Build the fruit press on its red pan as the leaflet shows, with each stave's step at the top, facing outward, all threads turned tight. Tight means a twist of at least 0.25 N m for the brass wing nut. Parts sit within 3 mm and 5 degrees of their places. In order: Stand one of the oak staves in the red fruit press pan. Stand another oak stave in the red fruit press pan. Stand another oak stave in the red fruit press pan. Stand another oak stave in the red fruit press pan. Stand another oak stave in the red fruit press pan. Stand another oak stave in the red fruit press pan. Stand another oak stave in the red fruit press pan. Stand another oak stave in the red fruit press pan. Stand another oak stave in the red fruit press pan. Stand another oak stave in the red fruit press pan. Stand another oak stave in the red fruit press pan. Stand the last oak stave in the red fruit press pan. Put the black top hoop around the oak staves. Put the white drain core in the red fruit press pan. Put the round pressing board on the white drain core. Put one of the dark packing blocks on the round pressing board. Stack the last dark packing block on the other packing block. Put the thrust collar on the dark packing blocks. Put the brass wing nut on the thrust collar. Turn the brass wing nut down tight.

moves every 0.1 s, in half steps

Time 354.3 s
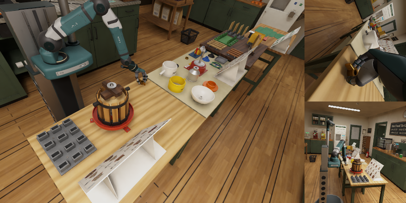C545 R505695495525593473573500568031t516522625i521568626m504569625e441563477

Rt500505500i500494500m500495500
Rt500505500i500499500m500495500
Rt500502499i500497499m500499500
R498502499t500507498i499494498m500499499
Rt500512497i499490497m500497498
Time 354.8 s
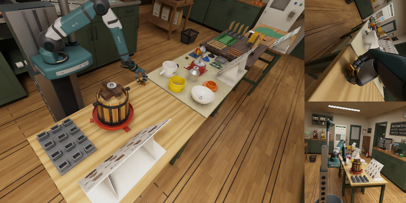C545 R505695495525593473573500568026t516525624i521565626m504566626e441563477

hold
Rt501509498i500493498
Rm500498499
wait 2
R500476500
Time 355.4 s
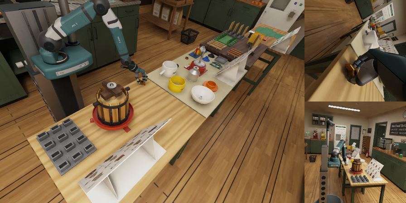C545 R505695495525593473573500568025t515525624i521564625m504566625e441563477

R500448500
R502414501
R499394497
R494386485500502500500t500511498i499492498m500497499
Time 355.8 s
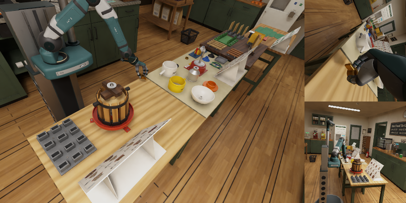C545 R505677495525593473573500568025t516525624i521564625m504566625e433553474

R489388471500506500500t501512497i499491497m500496499
R479404447500510500500t501513497
R469420428499512502500
R465434411499516502500
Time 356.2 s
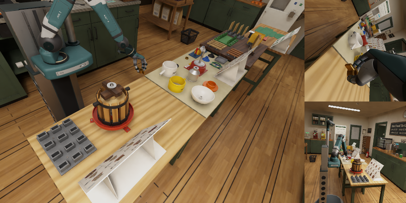C545 R500659484523593472578500563025t515525624i521564625m504566625e418539467

R463442406500518500500
R462446401500520500500
R460446400497520501500
R461446398497522501500
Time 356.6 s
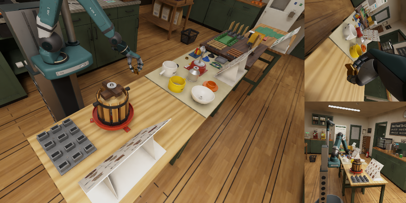C545 R493649468519593469585500553025t515525624i521564625m504566625e403532459

R461448398499524502500
R461448398499524502500
R461446398497524501500
R462446396498524499500
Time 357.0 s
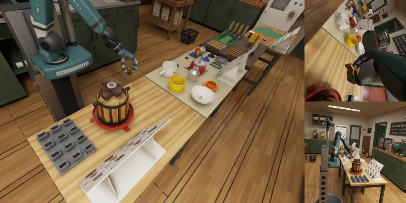C545 R485639448514593466592500539025t515525624i521564625m504566625e388527455

R462446396498526499500
R460448395499528502500
R460448395499528502500
R460446395497528501500
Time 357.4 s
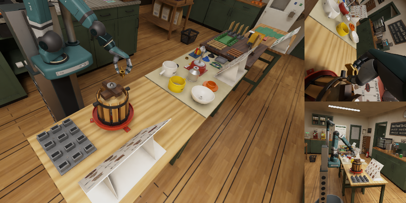C545 R476627427506593464598500518025t515525624i521564625m504566625e376526456

R460446395497528501500
R461448398497526501500
R464456404497524501500
R472486427499518502500
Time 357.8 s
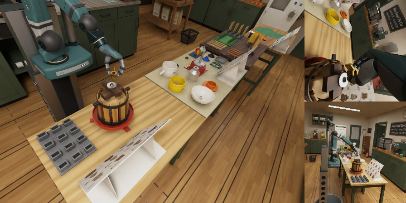C545 R468617409500593463600500501025t515525624i521564625m504566625e369526458

R483514454499512502500
R491520475
hold
hold
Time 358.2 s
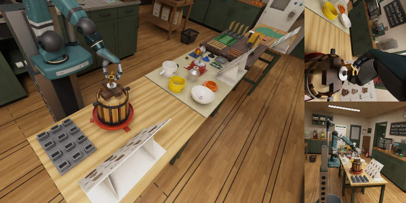C545 R467620404498593462600501497025t515525624i521564625m504566625e371526458

hold
hold
R499510497500502500500
R498520499502502501500
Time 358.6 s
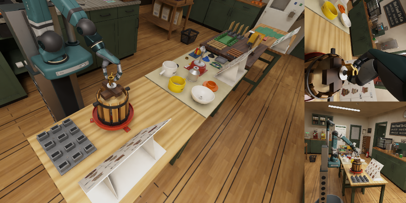C545 R466622404498593463600501497025t515525624i521564625m504566625e372526457

R498522499
R500518500
hold
R499504502
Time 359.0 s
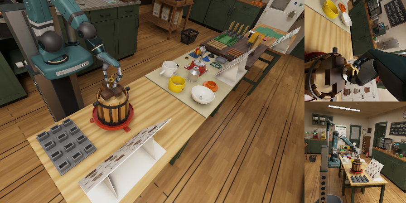C545 R466625404497593463600502497025t515525624i521564625m504566625e374526456

hold
Rt500511498m501494498
R497500501t500508498i500492498m501496498
Rt500503499i500497499m500499499
Rt500499500i500501500m499501500
Rt500497500i500503500m499503500
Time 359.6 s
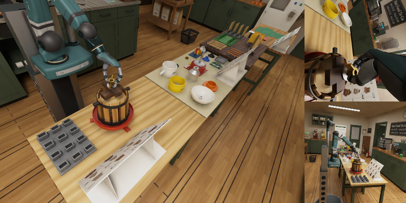C545 R467625404497593463600502497026t515526624i521566625m504568625e374526456

Rt500495500i500505500m500505500
Rt500484500i500518500m501515500
Rt500474500i500528499m501522500
Rt500472500i500533498m500528501
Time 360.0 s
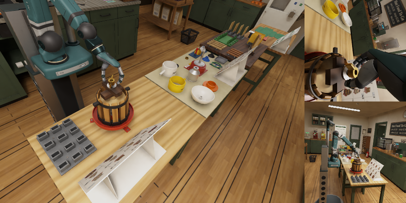C545 R466625404497593463600502497068t515506625i521590626m504587626e374526456

Ri500522498m500523499
Rt500487498i500510499m500515499
hold
hold
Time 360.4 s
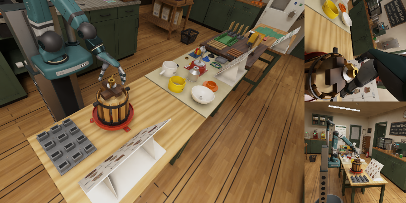C545 R466625404497593463600502497096t515489623i521605624m504606625e374526456

hold
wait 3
R489498496502504501500
R476494493505510503500
R467490489510516503500
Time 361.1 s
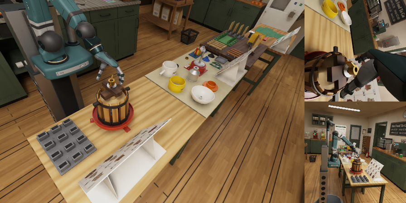C545 R463624404495594466600503492096t515488623i521605625m504607625e373526457

R466488483511520504500
R465488473516526504500
R460488469518532505500
R451490482521532507500
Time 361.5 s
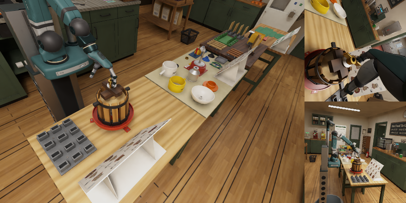C545 R456622400487597479596508474096t515488623i521605625m504607625e370526459

R443492503521530507500
R444492526523528508500
R452492544523522508500
R478494556522514510500i500498501
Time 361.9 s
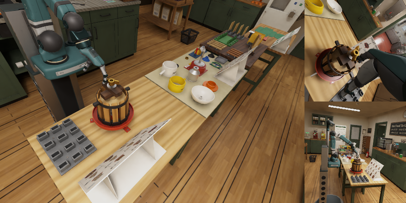C545 R445621407479598497590518459096t515488623i521606624m504607625e364527463

R502494561519508511500
R530494556517504510500
R551494544516502509500i501500500
R567494524513502510500
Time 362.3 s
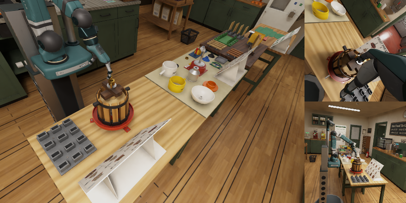C545 R451619417473596509587529459096t515488623i521605625m503606625e366527461

R574496503511506509500
R568500481508510507500
R556502462505512503500i500501500
R530502446502514501500m501504499
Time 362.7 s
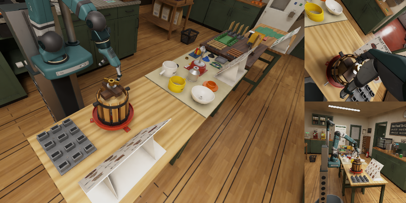C545 R463619412470594516582534455096t515487623i521606624m504605625e380526453

R504502440500514500500m500504500
R473502446500516500500m500503500
R452500459500516500500m499502500
R439500482500514500500
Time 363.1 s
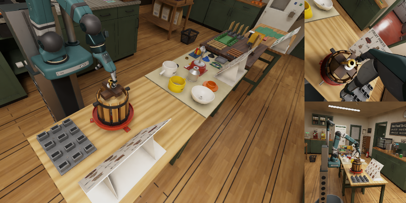C545 R458619403472594520577534446096t515487623i521605625m505609625e382527451

R435500502500508500500m499499500
R440500526500502500500m498498500
R452500544500496500500m499498500
R476500555500488500500
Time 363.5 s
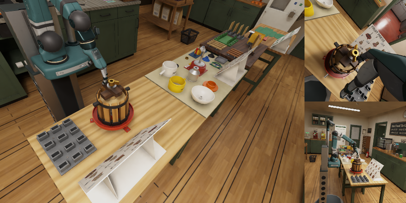C545 R447619409472594520577534446096t515488623i521607624m504607625e372526458

R499502559500484500500
R527502550502482501500i501499500
R548500536502482501500
R565500516502486501500
